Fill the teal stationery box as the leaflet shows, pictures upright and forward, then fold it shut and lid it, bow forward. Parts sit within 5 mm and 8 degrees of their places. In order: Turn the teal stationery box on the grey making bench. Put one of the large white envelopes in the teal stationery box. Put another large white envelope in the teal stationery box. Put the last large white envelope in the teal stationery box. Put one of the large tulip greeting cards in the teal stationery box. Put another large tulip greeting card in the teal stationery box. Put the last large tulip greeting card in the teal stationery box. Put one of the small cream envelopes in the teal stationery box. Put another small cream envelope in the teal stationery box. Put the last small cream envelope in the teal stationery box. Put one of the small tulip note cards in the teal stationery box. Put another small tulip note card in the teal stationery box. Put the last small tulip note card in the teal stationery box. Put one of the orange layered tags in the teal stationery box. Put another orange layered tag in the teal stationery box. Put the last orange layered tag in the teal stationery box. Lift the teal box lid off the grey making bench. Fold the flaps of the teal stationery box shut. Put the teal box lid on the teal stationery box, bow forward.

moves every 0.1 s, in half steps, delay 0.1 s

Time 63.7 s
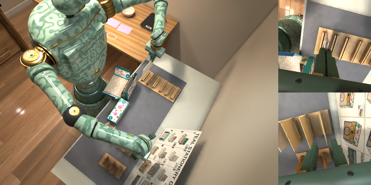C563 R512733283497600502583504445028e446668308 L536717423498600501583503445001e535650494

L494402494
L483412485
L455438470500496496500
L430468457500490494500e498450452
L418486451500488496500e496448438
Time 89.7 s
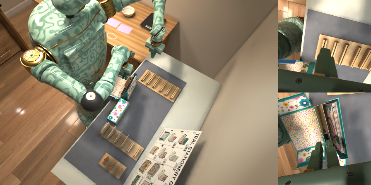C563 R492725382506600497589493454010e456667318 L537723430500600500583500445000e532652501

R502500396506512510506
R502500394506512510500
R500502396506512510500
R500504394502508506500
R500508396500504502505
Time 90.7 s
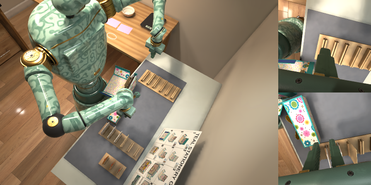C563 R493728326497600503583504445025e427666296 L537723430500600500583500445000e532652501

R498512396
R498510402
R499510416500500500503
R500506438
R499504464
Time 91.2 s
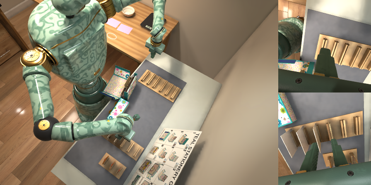C563 R493732300497600503583504445028e422667294 L537723430500600500583500445000e532652501

R499500484
hold
R500498500
hold
R500502502
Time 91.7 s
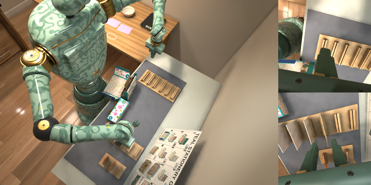C563 R493732296497600502583504445028e422667294 L537723430500600500583500445000e532652501

R500510502
R498522500500500500496
R498536500
R498546502500500500496
R498540502
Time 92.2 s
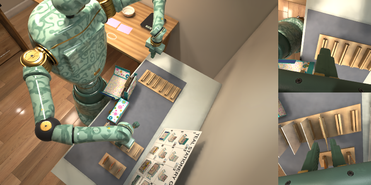C563 R493741297497600503583504445020e423671294 L537723430500600500583500445000e532652501

R498528500
R498512500
hold
hold
R500500500500500500480
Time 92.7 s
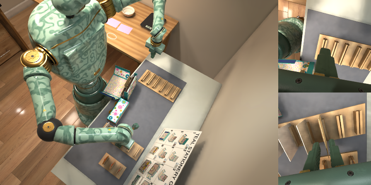C563 R493744297497600503583504445020e423673294 L537723430500600500583500445000e532652501

hold
hold
hold
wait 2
R500486500
R500470500
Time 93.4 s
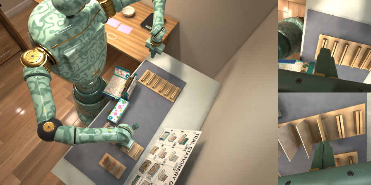C563 R493742297497600503583504445000e423672294 L537723430500600500583500445000e532652501

R500454500
R500442500
R502422502
R502406508
R501414536496498500500
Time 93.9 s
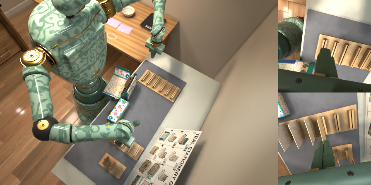C563 R494724297497600502583503445000e422663293 L537723430500600500583500445000e532652501

R499436566494494498500
R498456588492492498500
R496474598492492498500
R498480600492490496500
R496480602492490496500e531482515
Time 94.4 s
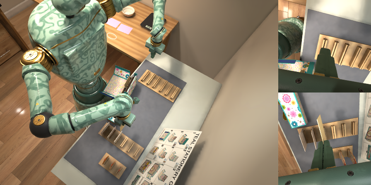C563 R493712320501600494587497451000e425657295 L537723430500600500583500445000e532652501

R496480604492490496500e541478522
R496480604492490498500
R498480606492490498500
R498482606492492496500
R498488604496494496500
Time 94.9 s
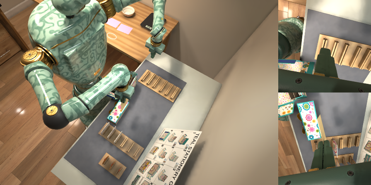C563 R492707352506599485591488460000e439651303 L537723430500600500583500445000e533652501

R496492604
R496498604
R498500606
R498500606
R496500604
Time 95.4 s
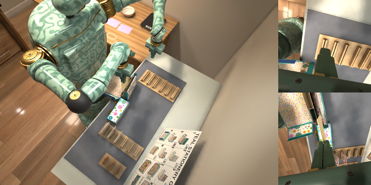C563 R491706378506599485591488460000e456651320 L537723430500600500583500445000e532652501

R496500600
R496500588
R497500564
R498500538
R499498516
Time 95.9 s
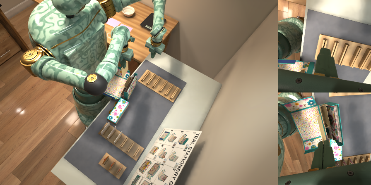C563 R490706398506599485591489460000e466651336 L537723430500600500583500445000e533652501

hold
R500500500
R500500500
R500502500
R500512500
R498526498
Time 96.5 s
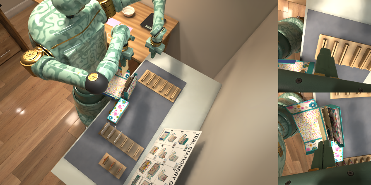C563 R490707399506599486591489460000e466652336 L537723430500600500583500445000e532652501

R498548496
R498566494
R498570494
R500564494
R510548492
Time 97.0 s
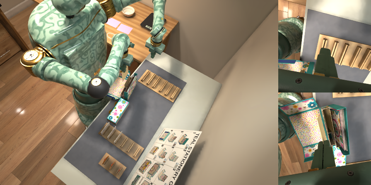C563 R490722398506599486591489461000e467663335 L537723430500600500583500445000e532652501

R522526489
R524512489
R522504489
R512506494
R502514500
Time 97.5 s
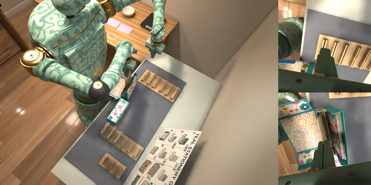C563 R496728395506599486591489460000e467665335 L537723430500600500583500445000e532652501

R498516504
R500514506
R500516502502500498500
R496522498506498496500
R492530492512498494500
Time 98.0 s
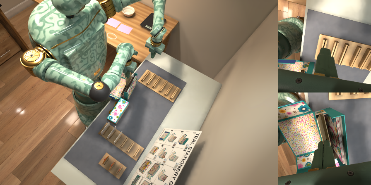C563 R496733396507599487591488461000e466669334 L537723430500600500583500445000e532652501

R492538490514498495500
R494538492
R498534498504500498500
R498526502
R498518500500500500500
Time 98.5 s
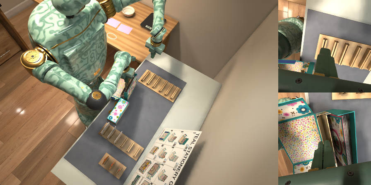C563 R494743394510599496591489461000e462678329 L537723430500600500583500445000e532652501

hold
hold
R498500502
hold
hold
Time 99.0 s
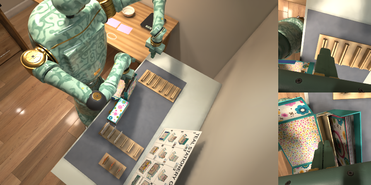C563 R494744394510599495591489461000e462679329 L537723430500600500583500445000e532652501

hold
R498498500500500500510
R496496502500500500507
R496488502
R496476502
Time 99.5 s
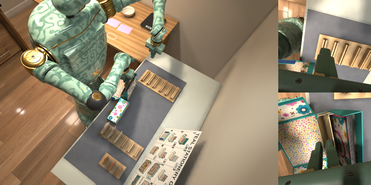C563 R494743394510599495591489461004e462678329 L537723430500600500583500445000e532652501

R496458502
R494444500
R490430492
R489424478500504502505
R490452446504510506500
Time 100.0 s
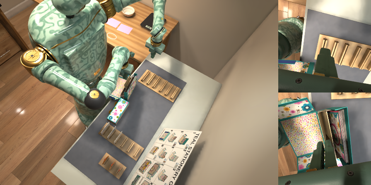C563 R492727392510599495591489460008e462668326 L537723430500600500583500445000e532652501

R491482416506512510504
R492496402506514512500
R492500400506514510504
R492502400506514510500
R492502402504512510500
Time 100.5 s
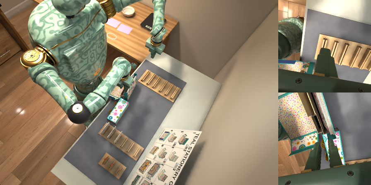C563 R490725366500600501585500448016e446667308 L537723430500600500583500445000e532652501

R492506402502508506500
R490508402502506502505
R488510399500502502500
R490514400
R490514402
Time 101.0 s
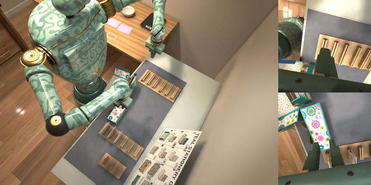C563 R488728339497600503583504445021e430667297 L537723430500600500583500445000e532652501

R488514401500500500504
R490514404
R490514404
R490512412
R491512420498500500503
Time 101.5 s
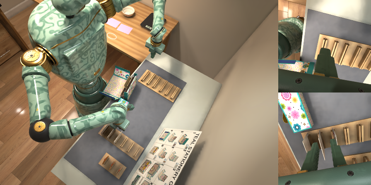C563 R485732312497600503583505445025e417667292 L537723430500600500583500445000e532652501

R494508444
R495504468
R497502486
R498500496
R500498500
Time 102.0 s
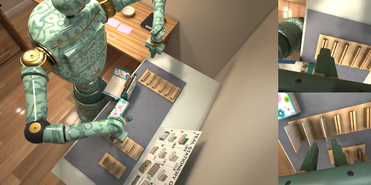C563 R485734303497600502583504445028e415667291 L537723430500600500583500445000e532652501

hold
R500500500
R500508500
R500520502500500500496
R498534502
R498542500500500500496
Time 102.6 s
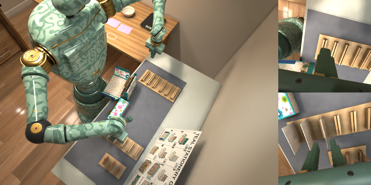C563 R485739303496600502583504445019e415670292 L537723430500600500583500445000e532652501

R498536500
R498524502
R500510502
R500502500
hold
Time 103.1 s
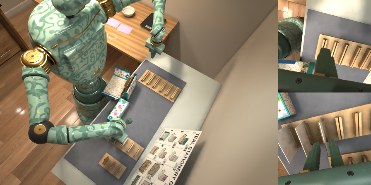C563 R485744303496600502583504445020e416673292 L537723430500600500583500445000e532652501

R498498500500500500480
hold
hold
hold
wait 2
R500488500
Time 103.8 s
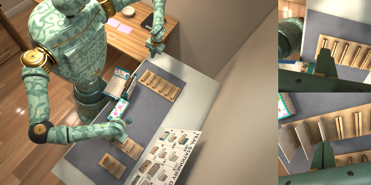C563 R484744303496600502583504445001e416673292 L537723430500600500583500445000e532652501

R500474500
R500460500
R500448500
R504428502
R504414508
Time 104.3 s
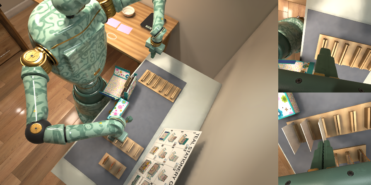C563 R485731303497600502583504445001e415666291 L537723430500600500583500445000e532652501

R503418530498498498500
R504432558496494498500
R505452580494492498500
R506470592494492498500e532478511
R506478594494490498500
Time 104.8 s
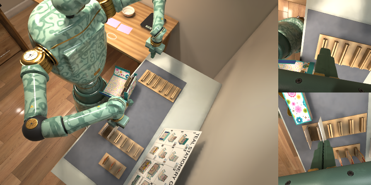C563 R486715320499600498586500449001e419658293 L537723430500600500583500445000e532652501

R506478596494490496500
R506478596494492496500
R506478594494490498500
R506478596494490496500
R504482596496492496500
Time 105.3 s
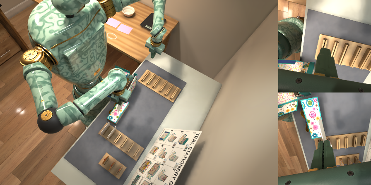C563 R488709346503600491590493458001e434654300 L537723430500600500583500445000e532652501

R506486596498494498500
R506490598
R506496600500498500500
R506500602
R506500600
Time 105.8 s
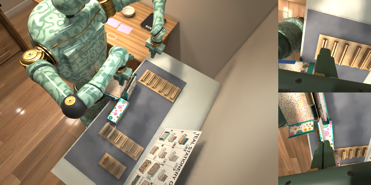C563 R489707374505599489592492461001e453653315 L537723430500600500583500445000e532652501

R506500596
R506500588
R505500578
R504500558
R501500534
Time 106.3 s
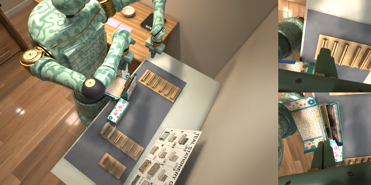C563 R491707397504599489592492461001e465653333 L537723430500600500583500445000e532652501

R499498514
R500498504
hold
hold
R500512498
R498526498
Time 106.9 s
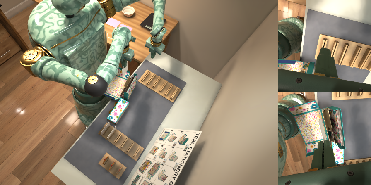C563 R491707399505599490592492461001e466654334 L537723430500600500583500445000e532652501

R498548496
R498564494
R498570494
R500568494
R510548490
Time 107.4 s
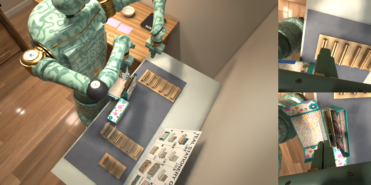C563 R491723397504599490592492461001e466665333 L537723430500600500583500445000e532652501

R520528489
R522512489
R520504491
R512508494
R502516500
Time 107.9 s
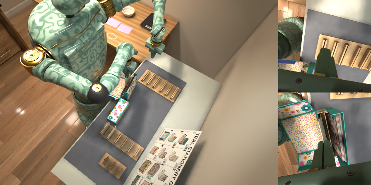C563 R496729395504599490592492461001e466667333 L537723430500600500583500445000e532652501

R498518504
R498518506504500498500
R498524500506500496500
R496534494508500496500
R494540496508498496500
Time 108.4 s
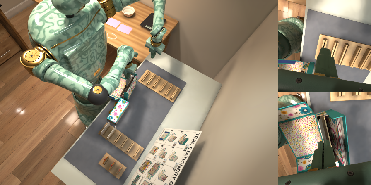C563 R496735395506600493591492460001e464673331 L537723430500600500583500445000e532652501

R496540496
R496530500502500498500
R498520500
R498510500
hold
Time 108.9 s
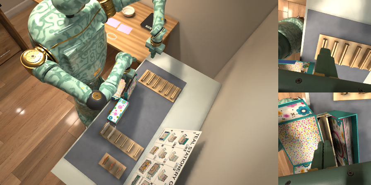C563 R495744394508600497592491461001e462679330 L537723430500600500583500445000e532652501

hold
R498498502500500502510
R496496502500500502507
R496486502
R496474502
